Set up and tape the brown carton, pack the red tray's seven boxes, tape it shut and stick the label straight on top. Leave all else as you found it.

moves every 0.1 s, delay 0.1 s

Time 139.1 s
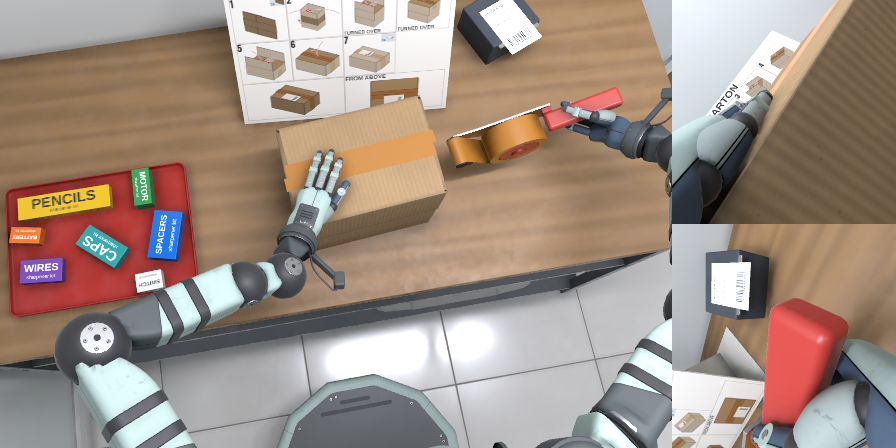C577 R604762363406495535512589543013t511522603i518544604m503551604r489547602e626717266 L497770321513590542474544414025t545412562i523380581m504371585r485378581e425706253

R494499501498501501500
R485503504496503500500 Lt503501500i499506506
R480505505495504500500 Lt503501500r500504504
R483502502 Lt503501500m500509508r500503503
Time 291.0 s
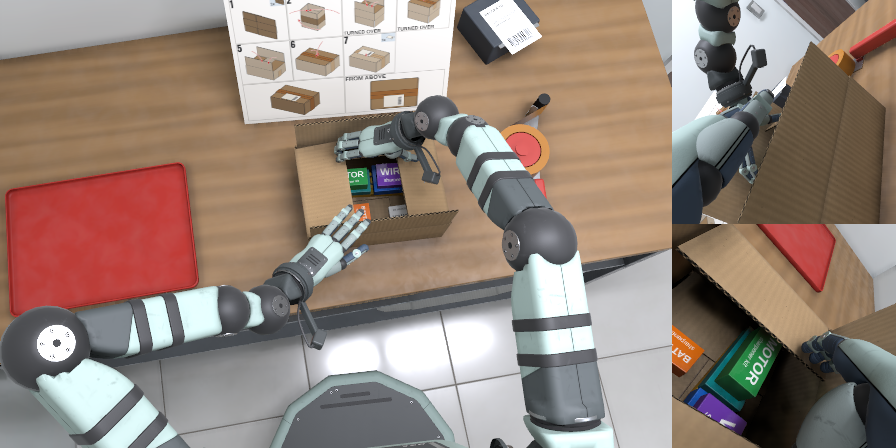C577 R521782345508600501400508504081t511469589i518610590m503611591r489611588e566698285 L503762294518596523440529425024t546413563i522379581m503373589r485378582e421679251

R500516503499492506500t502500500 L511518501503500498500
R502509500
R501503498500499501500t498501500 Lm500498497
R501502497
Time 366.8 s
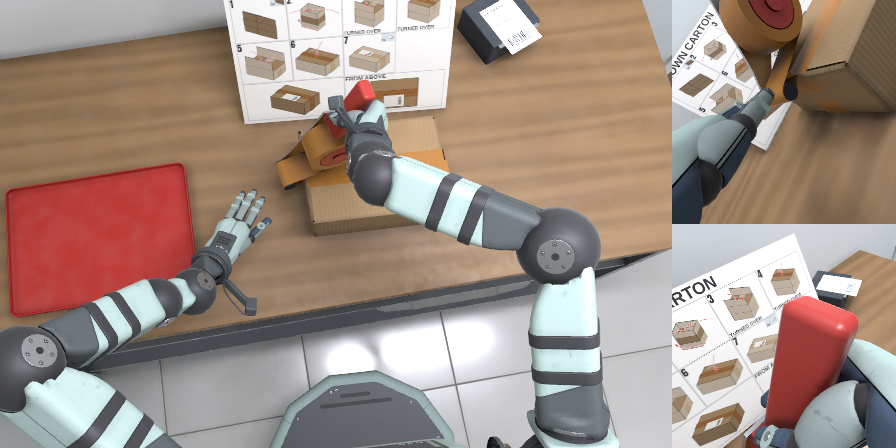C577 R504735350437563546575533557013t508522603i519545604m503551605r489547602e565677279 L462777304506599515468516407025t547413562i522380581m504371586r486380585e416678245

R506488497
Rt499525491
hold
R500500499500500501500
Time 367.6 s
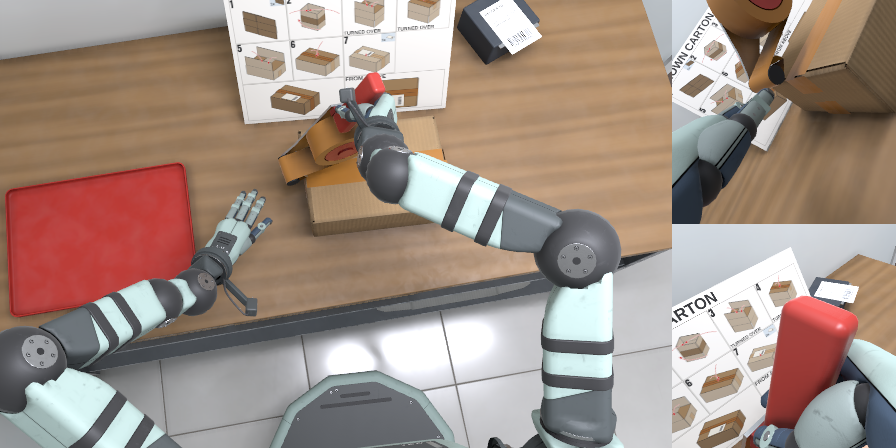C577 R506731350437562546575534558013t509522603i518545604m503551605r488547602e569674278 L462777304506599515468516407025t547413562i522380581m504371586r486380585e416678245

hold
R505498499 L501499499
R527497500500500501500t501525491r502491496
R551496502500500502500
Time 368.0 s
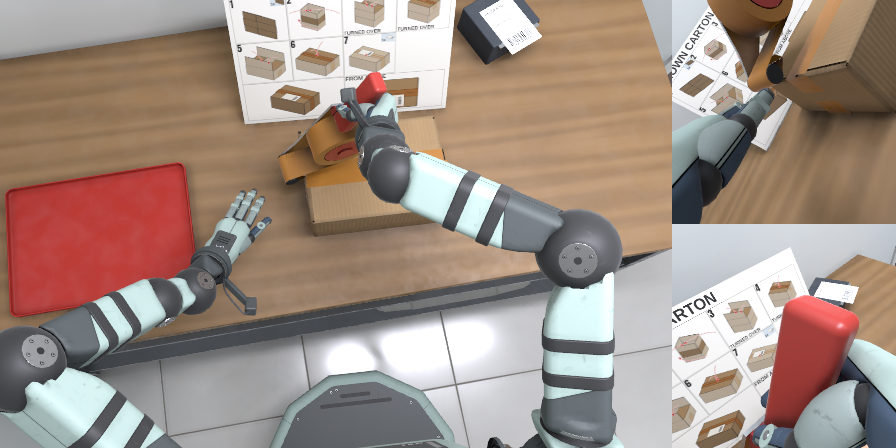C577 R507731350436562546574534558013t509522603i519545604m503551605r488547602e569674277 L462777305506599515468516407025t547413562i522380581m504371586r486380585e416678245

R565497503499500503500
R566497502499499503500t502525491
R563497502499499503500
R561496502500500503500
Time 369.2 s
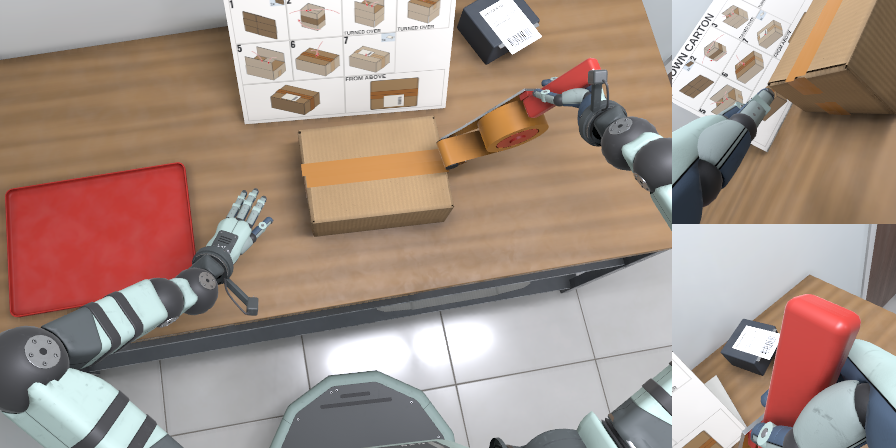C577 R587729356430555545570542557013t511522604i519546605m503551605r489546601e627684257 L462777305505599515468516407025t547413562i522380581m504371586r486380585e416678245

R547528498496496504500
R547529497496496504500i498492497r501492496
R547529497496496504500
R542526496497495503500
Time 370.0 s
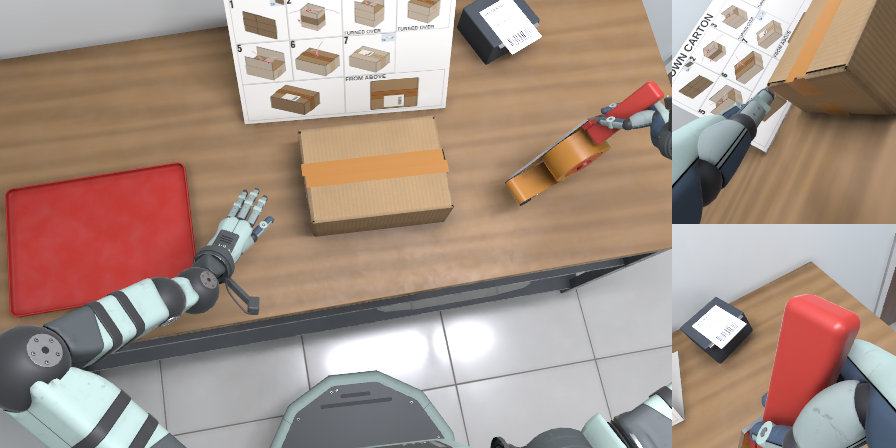C577 R614747352423560521552541575013t512522604i517546605m503551605r489545601e634694252 L463777305505599515468516407025t547413562i522380581m504371586r486380585e416678245

R486488485509473485500
R487489486509472485500
R489492488509471488500e496496505
R492496489508470491500
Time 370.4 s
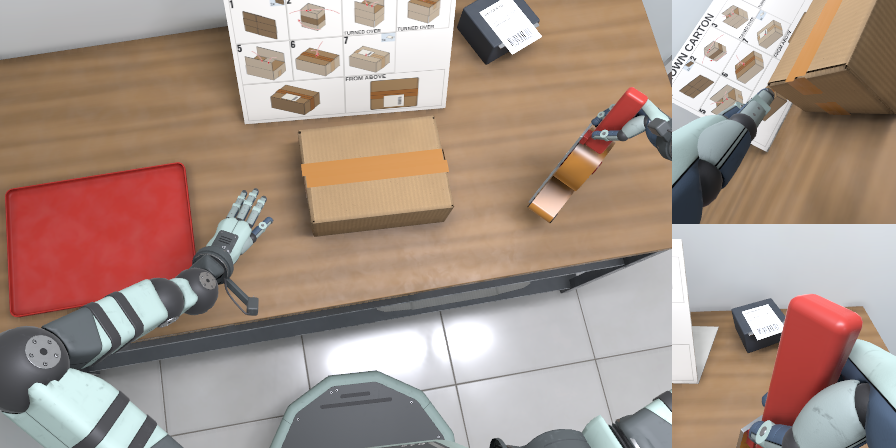C577 R610743346431573504528522594013t513522604i517546605m503550605r489544601e634691250 L462777305505599515468516407025t547413562i522380581m504371586r486380585e416678245

R493498490508469492500
R492497490508468492500
R491496489508469491500
R491496489508469491500
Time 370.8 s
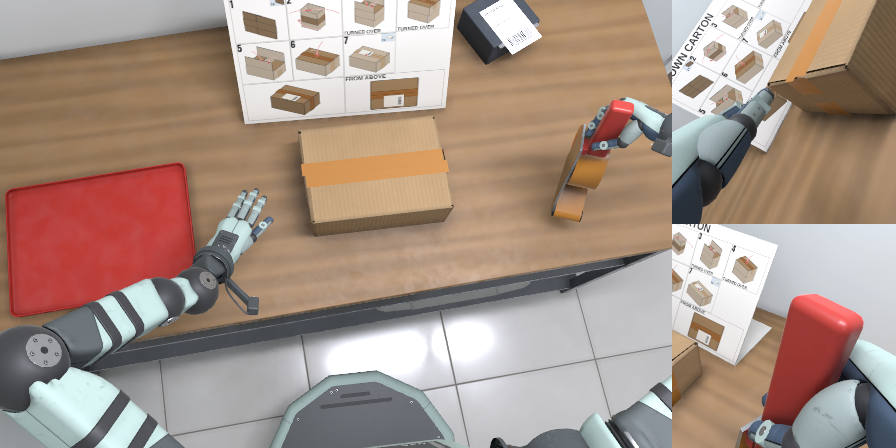C577 R607743341446582482479508597013t513522604i517546605m503550605r490544600e631689254 L463777305505599515468516407025t547413562i522380581m504371586r486380585e417678245

R491496488508469492500
R492498489508469491500
R493501491509472489500
R493504493510475488500
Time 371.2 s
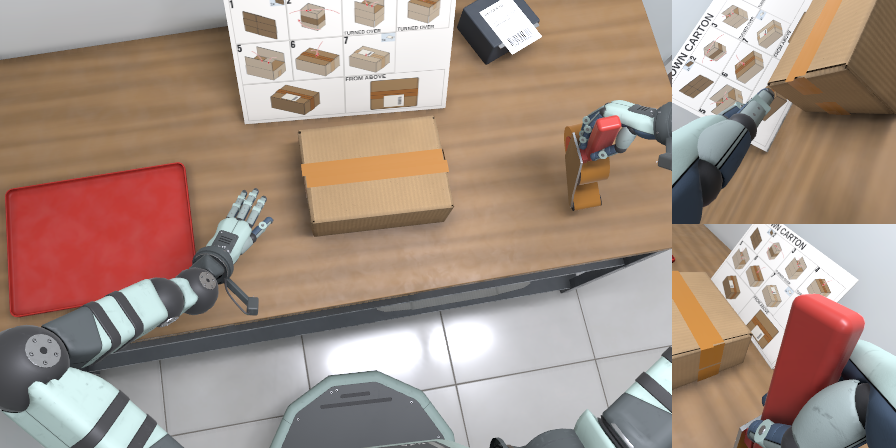C577 R605743337468591472438502578013t514522604i517546605m503550605r490543600e624686260 L462777305505599515468516407025t547413562i522380581m504371586r486380585e416678245

R493506493511476487500
R494507493511476486500
R495506492512477486500
R494506493512477486500
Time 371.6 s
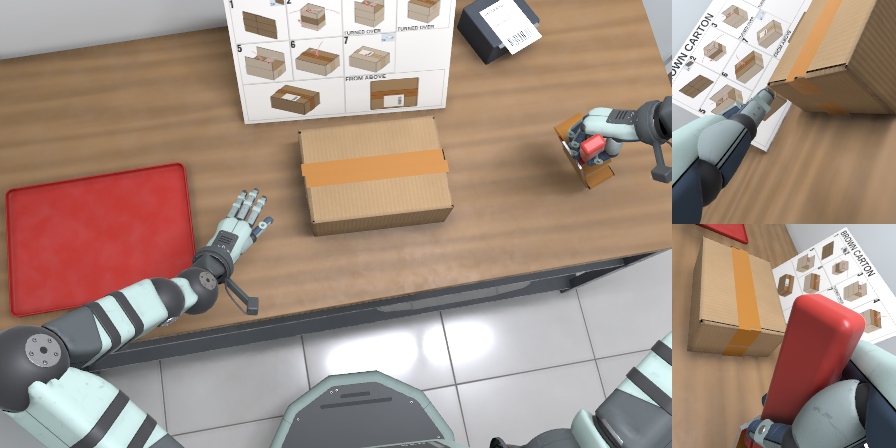C577 R603747335495598480415506552013t514522604i517546605m503550605r490543600e619680263 L462777305505599515468516407025t547413562i522380581m504371586r486380585e416678245

R494506493512476486500
R495507492512476486500t497525490i500491496m501487493
R495507492512476486500
R495510492512477487500
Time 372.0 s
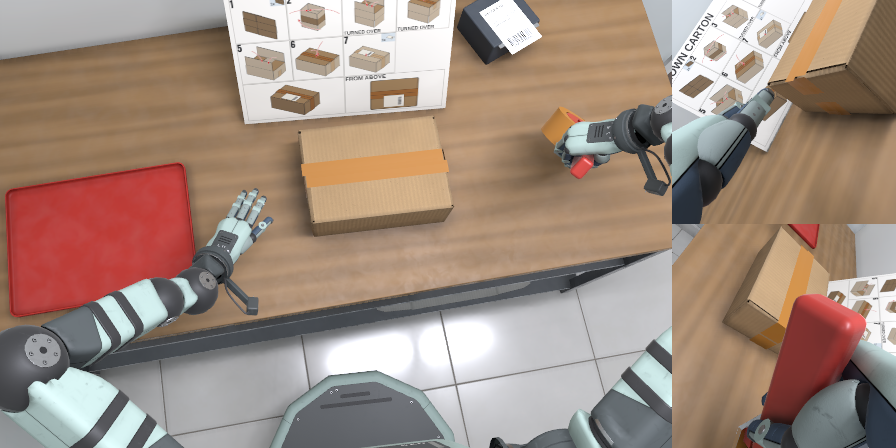C577 R602751333518598499404518521013t514522604i518545605m503550605r490543600e614673263 L462777305505599515468516407025t547413562i522380581m504371586r486380585e416678245

R497522494518480490500i499493497e503496494
R499536495524483493500e516505490
R500542494527484495500
R500542494528485496500
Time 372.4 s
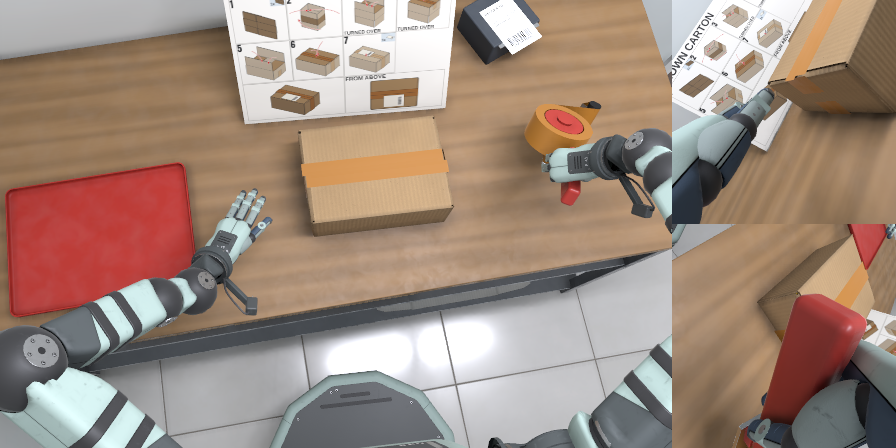C577 R601761332527592527404528501012t514522604i518545604m503550605r490543600e615671260 L462777305506599515468516407025t547413562i522380581m504371586r486380585e416678245

R500543495528485496500
R499544496528484496500
R499545497528484496500t496525490
R501544497526486497500
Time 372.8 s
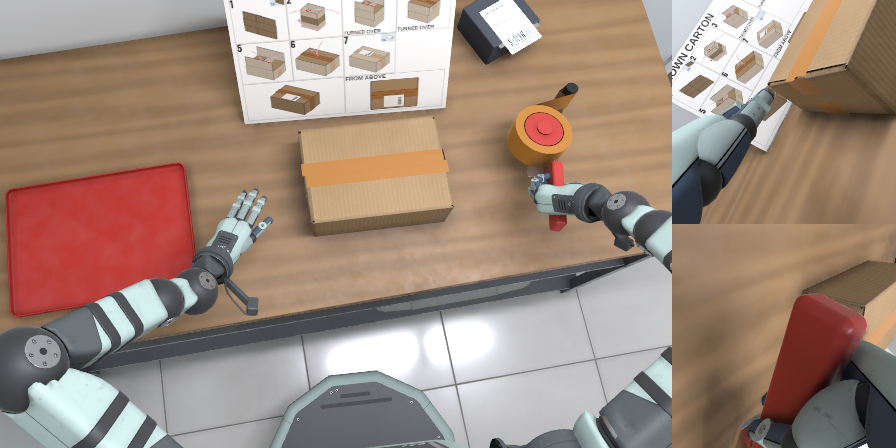C577 R601782331519569570407536489012t515522604i518545604m503550605r490543600e623681259 L462777305505599515468516407025t547413562i522380581m504371586r486380585e416678245

R503542497517492501500e503548515
R502538498508498505500e494542518
R499527498e493531514
R499516498
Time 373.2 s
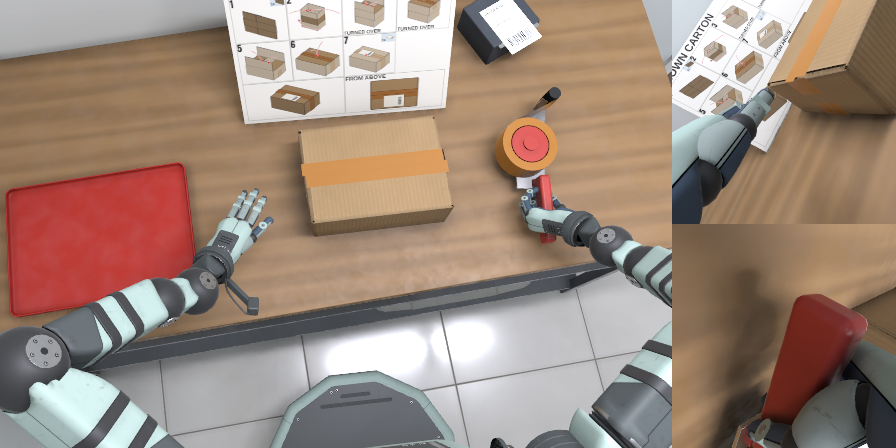C577 R602800331510555583408537487012t514522604i518545604m503550605r490543600e625699264 L463777305505599515468516407025t547413562i522380581m504371586r486380585e416678245

R498505499t495525490m501486492
R499500498
hold
hold
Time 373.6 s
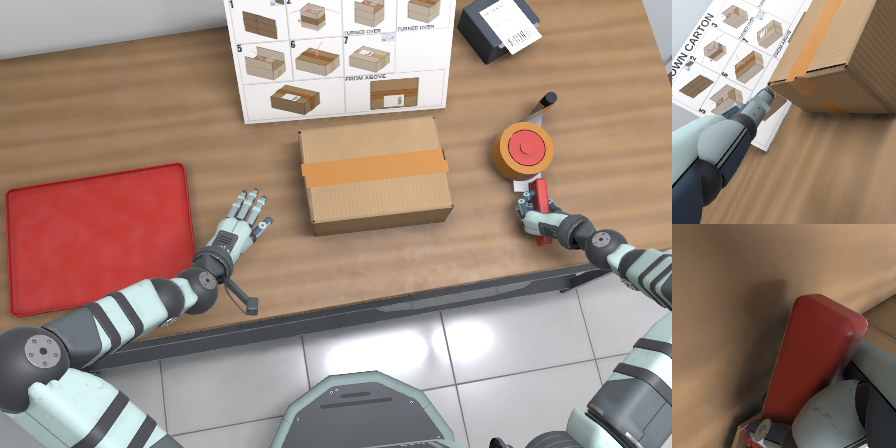C577 R601802331510554583408536487013t514522604i518545604m505550605r490543600e624703266 L462777305505599515468516407025t547413562i522380581m504371586r486380585e416678245

R500499499502500501500
hold
R499498499501500500500t496513496i499496499m499492496r501497499
Rt499500500i500499500m500499500r500499500
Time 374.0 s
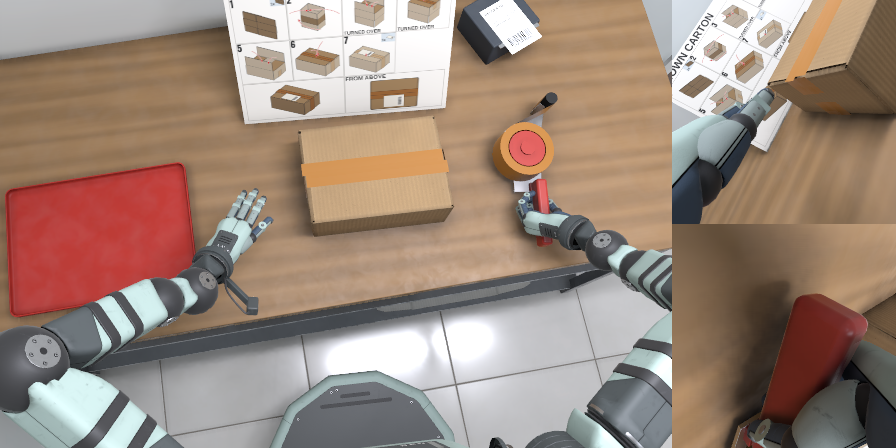C577 R602803331510554584407536488013t514522604i518545604m505550605r490543600e624704266 L462777305505599515468516407025t547413562i522380581m504371586r486380585e416678245

R499498498t500499500i500501500m500501500r500501500
hold
Rt499500500i500499499m500501500r500501500
Rm501501500r500501500
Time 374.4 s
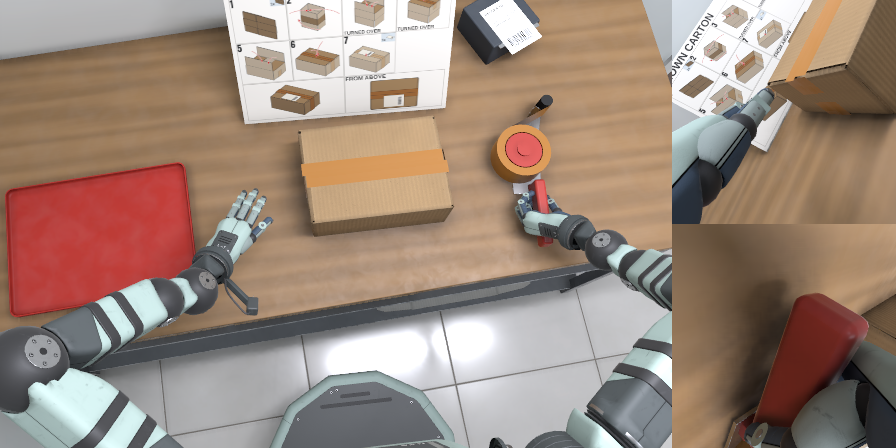C577 R602803331510554583408536487019t515520604i519550606m504552605r490545600e624704266 L462777305505599515468516407025t547413562i522380581m504371586r486380585e416678245

Rt499497500i499501499m501505500r500504500
Rt499494500i500510499m500509500r500515501
Rt499490500i499515499m499512500r500519501
Rt499488500i498518498m499512500r500515501
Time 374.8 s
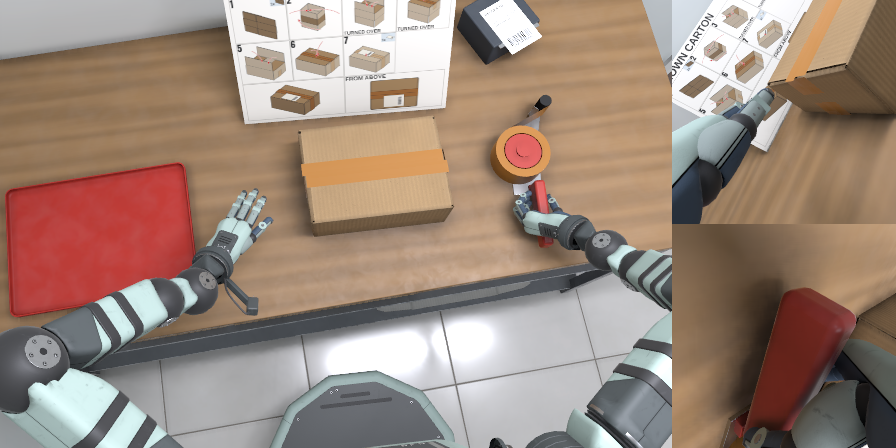C577 R601802331510554584408536488029t514515604i519556605m505558605r490554601e624704266 L462777305505599515468516407025t547413562i522380581m504371586r486380585e416678245

Rt499494500i499510500m499508500r500511501
Rt500499500i499503501
Rt500503500i500499501
hold
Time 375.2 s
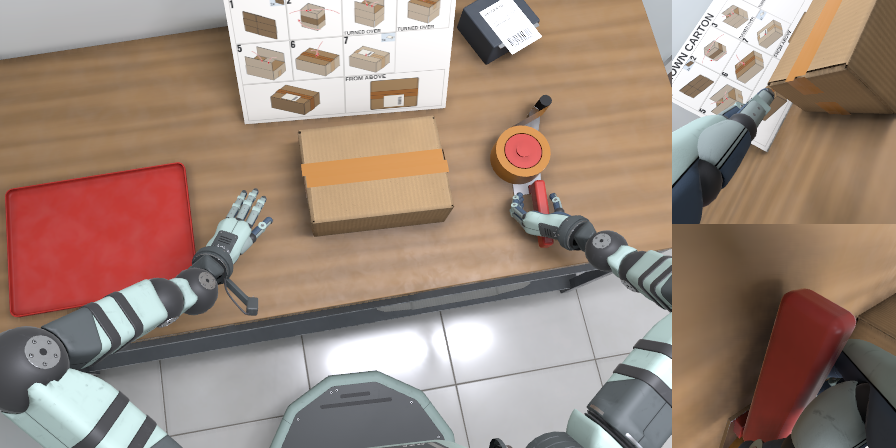C577 R601803331510553584407536488048t513508604i517569605m504568605r490568602e624704266 L462777305505599515468516407025t547413562i522380581m504371586r486380585e417678245

R500489499
R499473499
R499461499
R499457498
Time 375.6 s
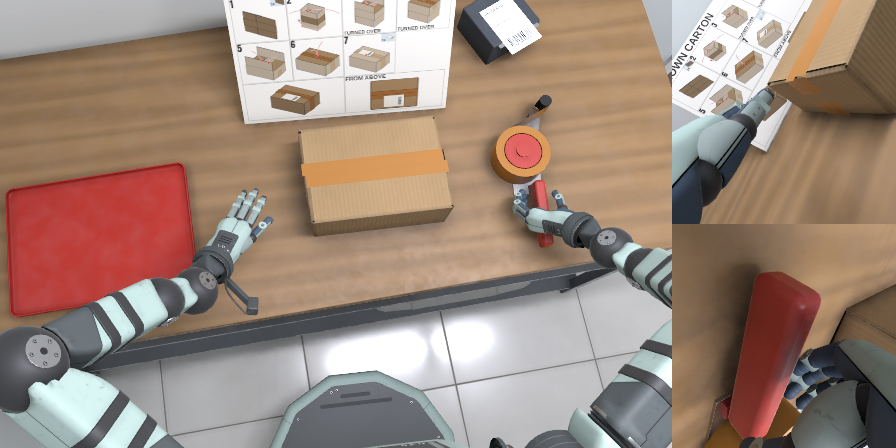C577 R601795331510553584407536488045t513510604i517569605m504568605r490568602e625699265 L462777305505599515468516407025t547413562i522380581m504371586r486380585e417678245

R499467498
R500484499
R500496499
R500499500
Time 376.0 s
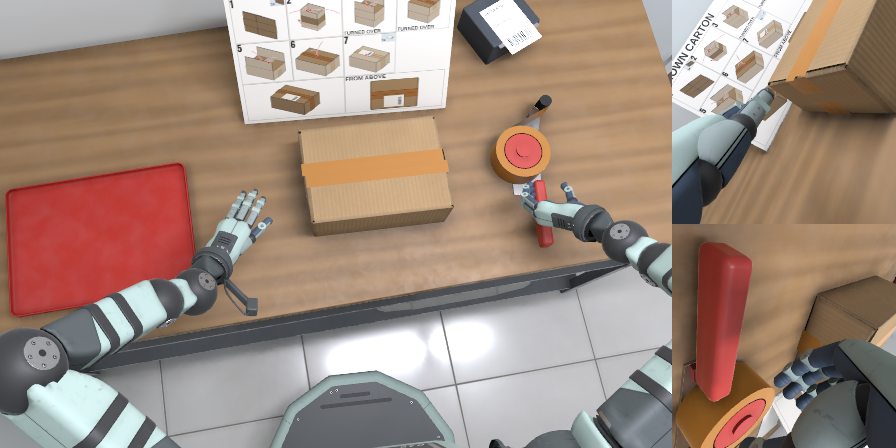C577 R601784331510553584408536488045t513510604i517568605m504568605r490568602e625688261 L462777304506599515468516407025t547413562i522380581m504371586r486380585e417678245

hold
hold
hold
R500498498
R500498498
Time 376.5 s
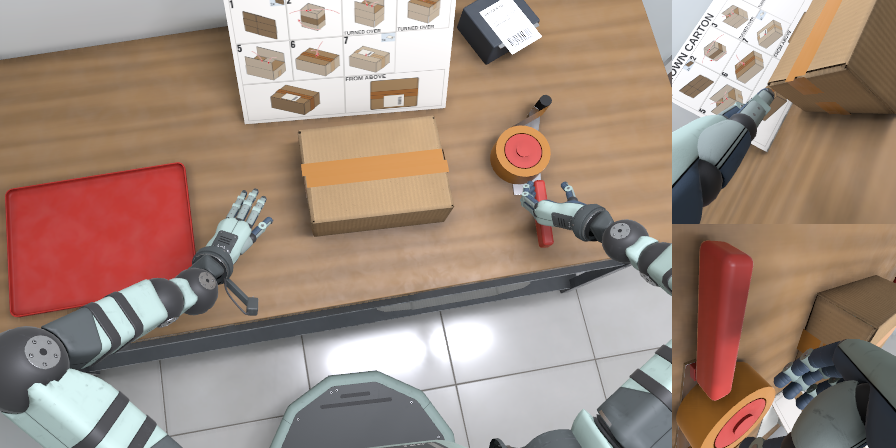C577 R602784331510554584408536488045t513510604i517568605m504568605r490568602e625688261 L462777305505599515468516407025t547413562i522380581m504371586r486380585e417678245

hold
hold
R499491499492510507500t500502500i500498500m500498500r500498500 L498493494499502500500
R499482500484520514500t500506500i500495500m500495500r500495500e502485491 L497485490498505501500
R498478501481524516500r500495500 L496482488498506501500
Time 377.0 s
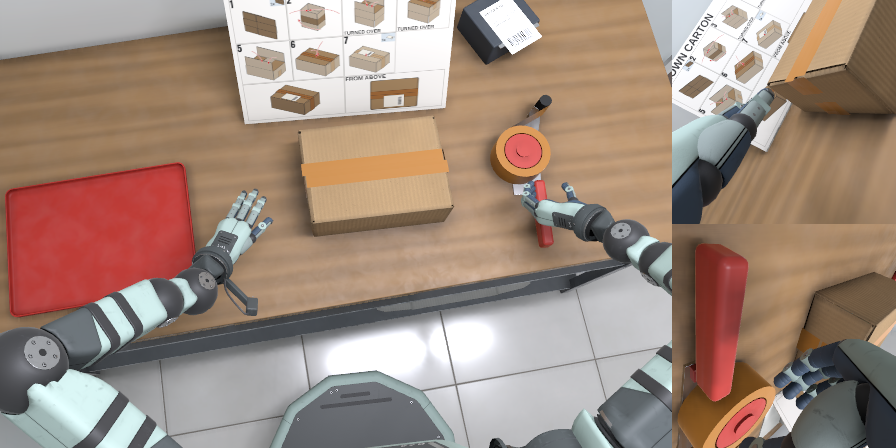C577 R602783331512558581406532492045t513511604i517568605m504568605r490568602e625687260 L462776304506599515467516407025t547413562i522380581m504371586r486381585e416678244

R498479500481525516500i500495500m500495500r500495500 L497482488498506501500
R499479501481525516500t499500500i500499500m499500500 L496483489497506501500
R500479503481525517500t500508499i500496499m500498499 L497483490497506501500
R501480503481525517500t499500500i500499500m500498500 L497483490497505501500e498489484
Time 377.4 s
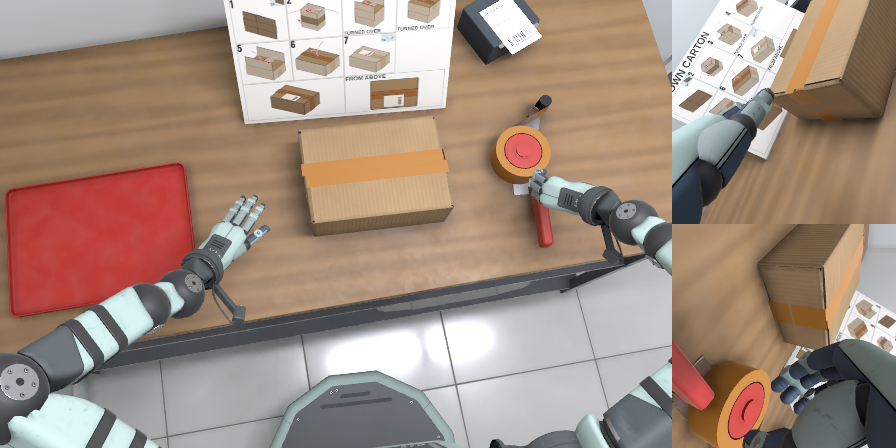C577 R602775331521581555403511521034t513516604i517563605m504562605r490562602e625679256 L461768299505599511458512410025t547413562i522380581m504371586r486381585e415671237

R498481502482524518500t500501500m500499500 L497484489497505501500
R489481502492518524500t501508499i500495500m500497500 L498489492
R478482504504513530500t500500501i500499500m500499500
R473483505510511533500t500504500i500498500m500498500
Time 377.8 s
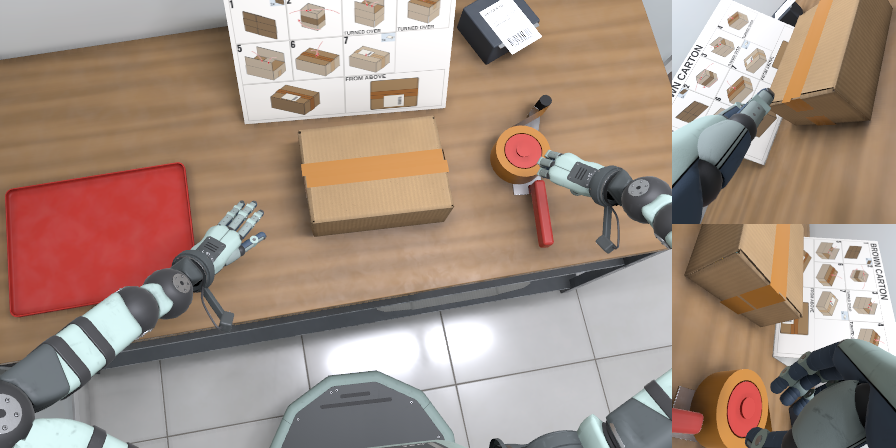C577 R600769332513595529413497549031t512518604i517562605m504561605r490561602e627679252 L460762296504600507452508412025t547413562i522380581m504371586r486381585e414667230

R473483505512511533500t500496500i500502500m500501500
R473483505512511533500t500497500
R474484504511510531500t500497500
R484489502507506520500
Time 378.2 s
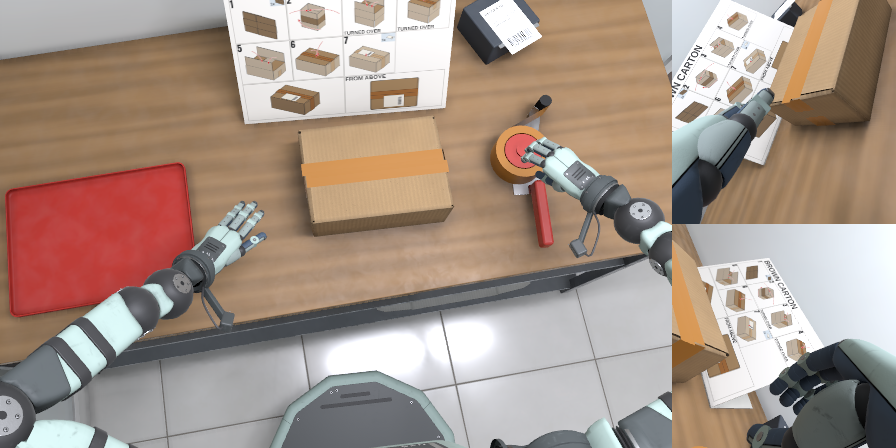C577 R586760335470584545440446559028t513519604i517560605m504560605r490561602e637694246 L460762295504600507452508412025t547413562i522380581m504371586r486381585e414667230

hold
hold
R499499498501500500500
hold
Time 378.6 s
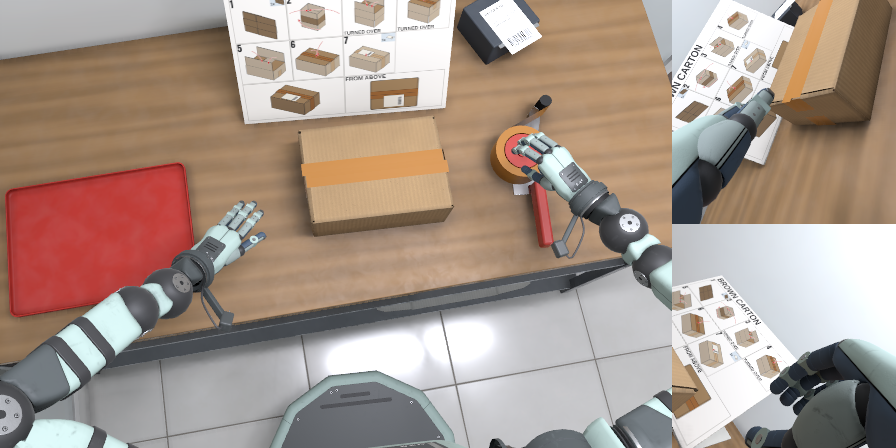C577 R582757336459575552454433559030t513518604i517561605m504561605r490561602e638699247 L460762296504600507452508412025t547413562i522380581m504371586r486381585e414667230

R500500498 L500500499500501500500
hold
L499499499
hold
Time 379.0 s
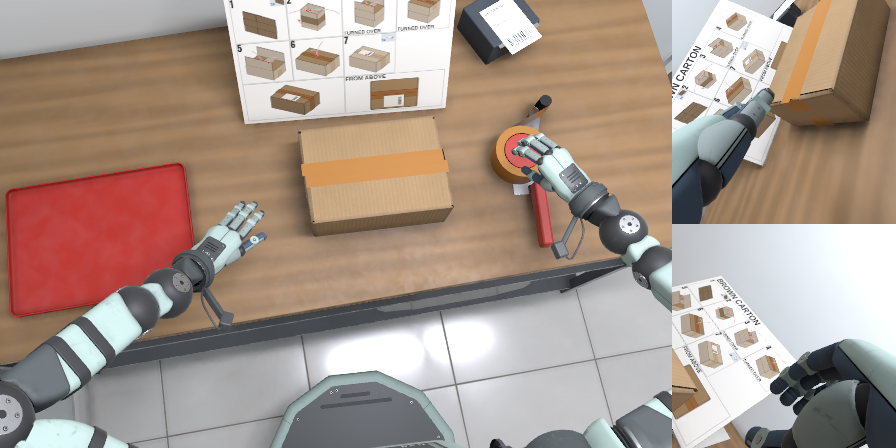C577 R582758336459574553454433558030t513518604i517561605m504561605r490561602e638699247 L460762295504600507452508413025t547413562i522380581m504371586r486381585e414667231

B501495503
B502486510
B504476517
B506467523
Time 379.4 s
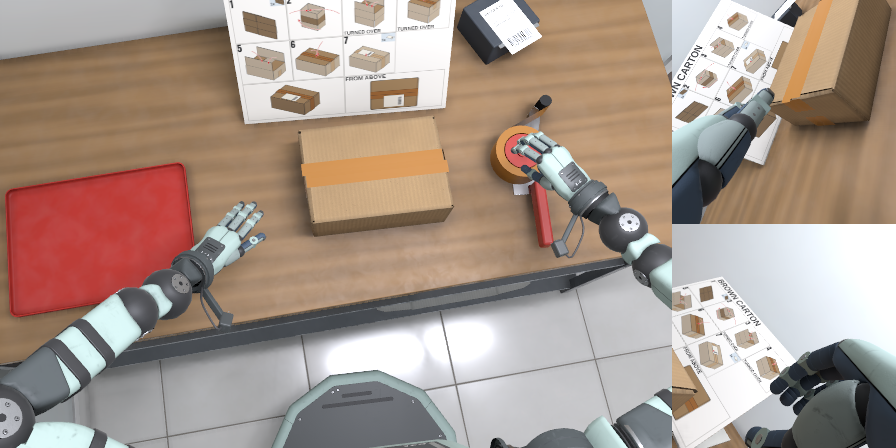C577 R581757337458574552453433558030t513518604i517561605m504561605r490561602e640699249 L460762295505600507453508412025t547413562i522380581m504371586r486381585e416667230

B507459529
B508451534
B510445538
B511442541
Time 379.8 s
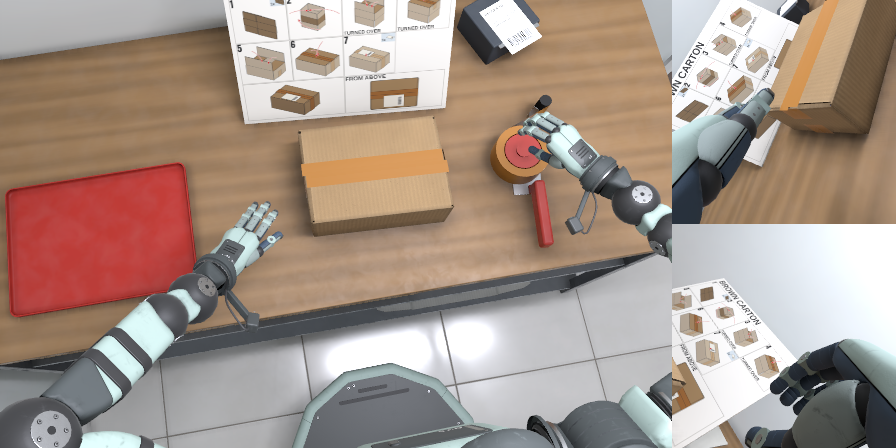C577 R586758347454574548449433554030t513518604i517561605m504561605r490561602e651699263 L468762295504600507460508409025t547413562i522380581m504371586r486381585e429667226

B512439544
B512438544
B512438544
B511441542
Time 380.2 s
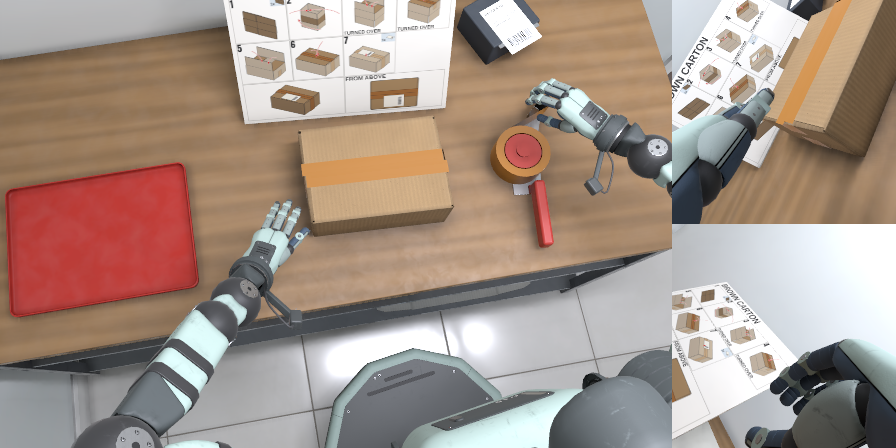C577 R590758360449574543443433548030t513518604i517561605m504561605r490561602e665699288 L479762295503600508471508405025t547413562i522380581m504371586r486381585e451667222

B510444539
B509450535
B508457531
B507464526
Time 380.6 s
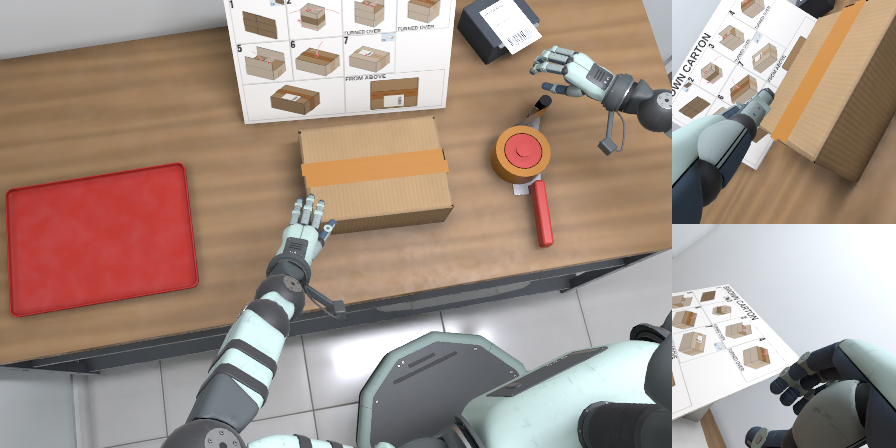C577 R594758377443574535437433540030t513518604i517561605m504561605r490561602e676699311 L492762298501600508484508402025t547413562i522380581m504371586r486381585e470667221

B505473519
B503483512
B501493505
hold
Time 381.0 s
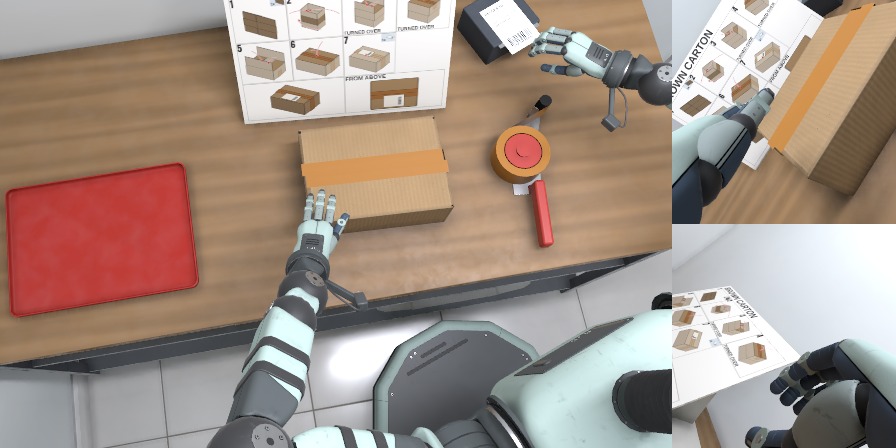C577 R594758384441574532435433536030t513518604i517561605m504561605r490561602e680699324 L497762300501600508489508401025t547413562i522380581m504371586r486381585e480667221

hold
hold
hold
hold
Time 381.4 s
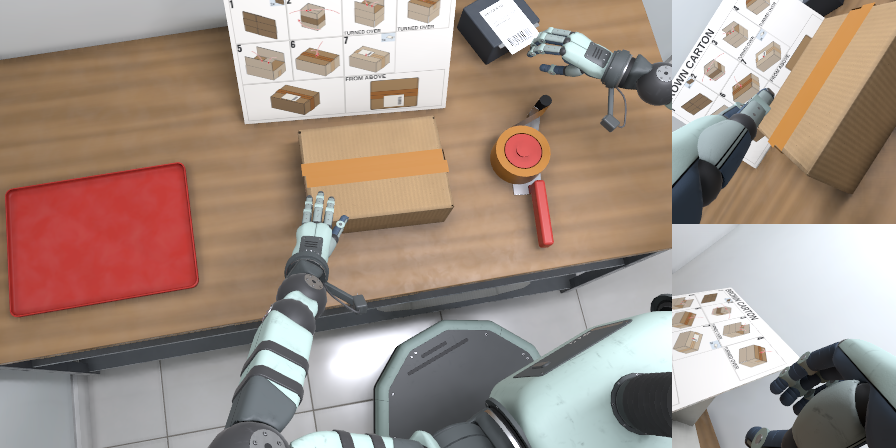C577 R593757384441574532435433535030t513518604i517561605m504561605r490561602e680699324 L497762299501600508490508401025t547413562i522380581m504371586r486381585e481667221

hold
hold
R499498498
hold
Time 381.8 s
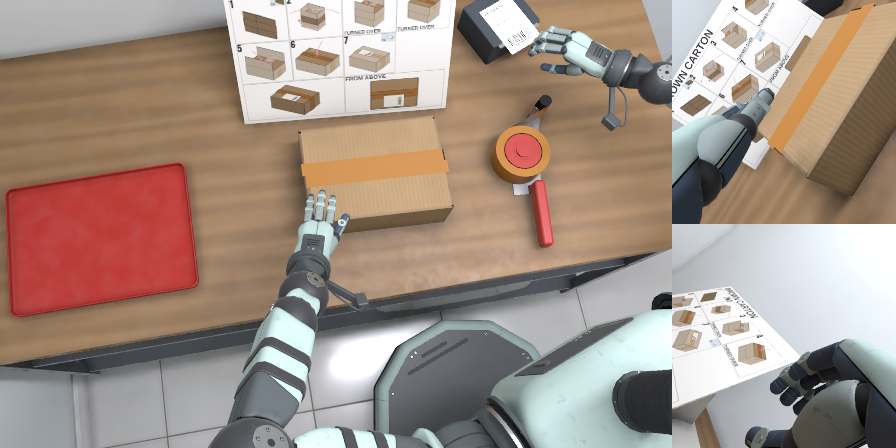C577 R594758385441574532435433536030t513518604i517561605m504561605r490561602e680699324 L497762299501600508490508401025t547413562i522380581m504371586r486381585e481667221

R501500500 L498500499500501500500
R511504505499500498500 L487502502499507500500
R522507512497500495500 L474505504498514501500
R528509516497500494500 L466506505498518501500
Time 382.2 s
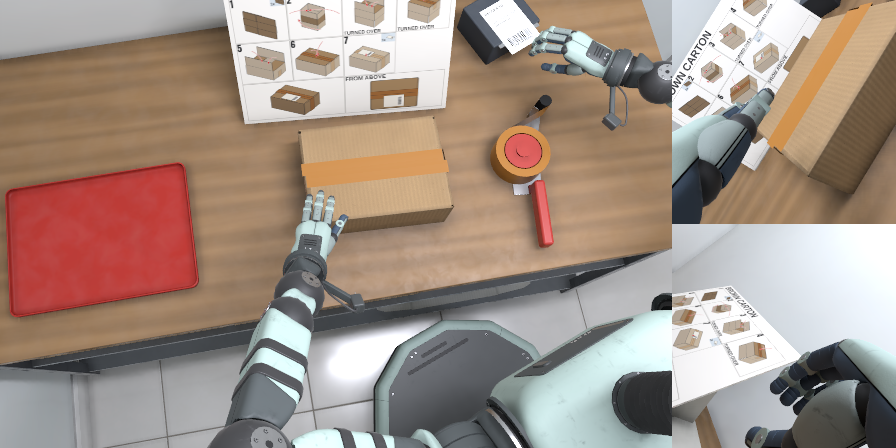C577 R595758386442575532434434536030t513518604i517561605m504561605r490561602e680699324 L495763300501600507486507401025t547413562i522380581m504371586r486381585e480668221

R528509517497500494500 L465506505497519501500
R528510517497500494500 L465506506497519501500
R528509516497500494500 L466506506497519501500
R529510516496500493500 L466506506498519501500
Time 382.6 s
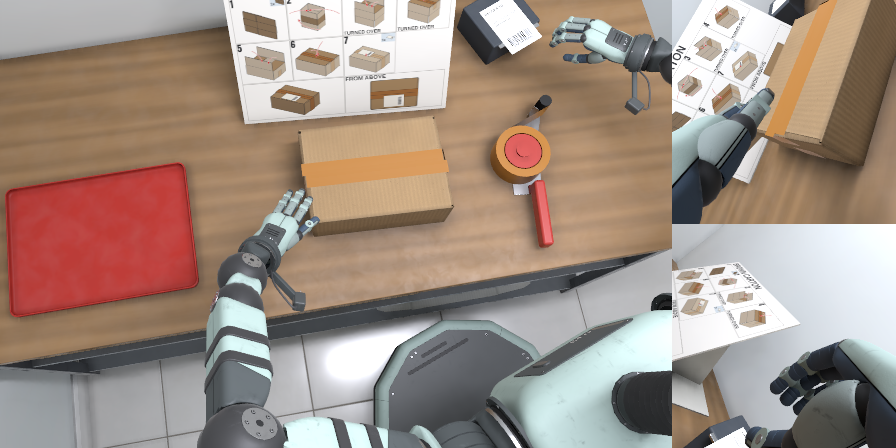C577 R607763393449581528429442539030t513518604i517561605m504561605r490561602e681699324 L480765303501600503459503409025t547413562i522380581m504371586r486381585e478673226

R527509516497500494500 L468505505498518501500
R517506509498500496500 L479503502498512501500
R506501502 L493501500
hold
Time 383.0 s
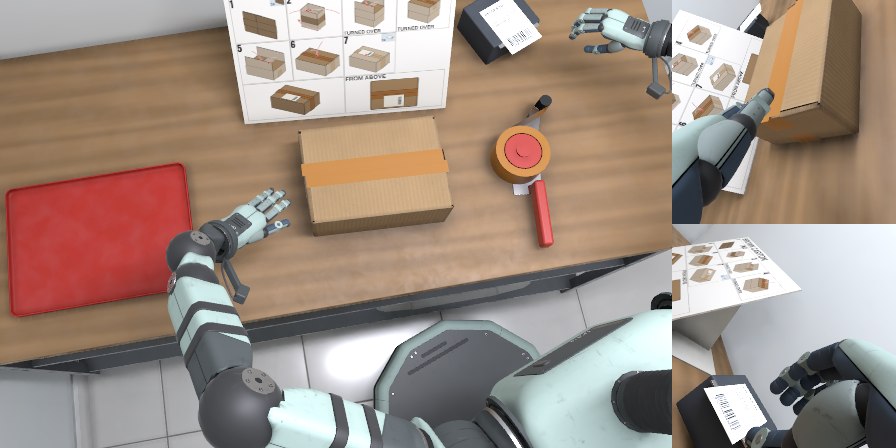C577 R618767400456586524424450541030t513518604i517561605m504561605r490561602e679700325 L467768305500600499438500422025t547413562i522380581m504371586r486381585e477679235

hold
hold
hold
R500500500 L499500500
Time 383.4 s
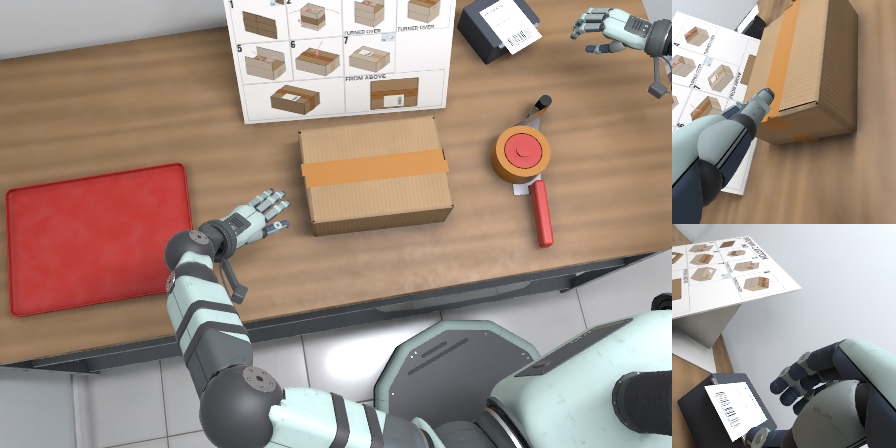C577 R618767399456587524424450541030t513518604i517561605m504561605r490561602e679700325 L467768305500600499438499422025t547413562i522380581m504371586r486381585e477679235

L498500500
L499500499
hold
hold
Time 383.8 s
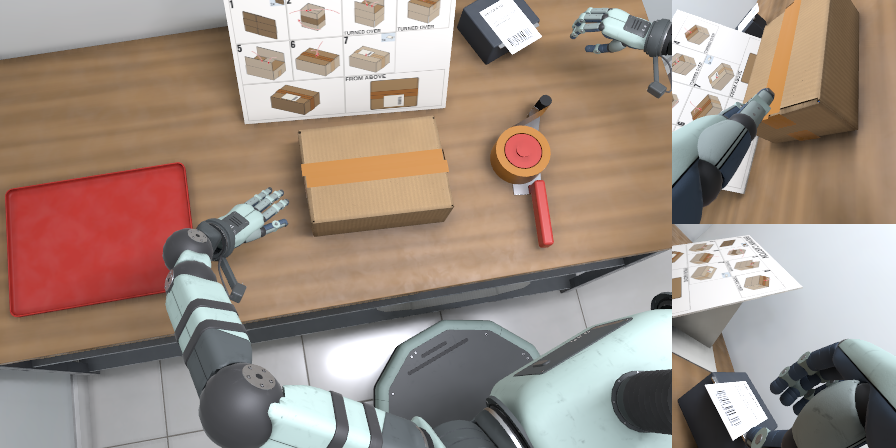C577 R618767400456587524424450541030t513518604i517561605m504561605r490561602e679700326 L467768305500600499438499422025t547413562i522380581m504371586r486381585e477679235

hold
R496506502503500506500
R493513504507500512500
R494518505508499514500
R494516505508499514500
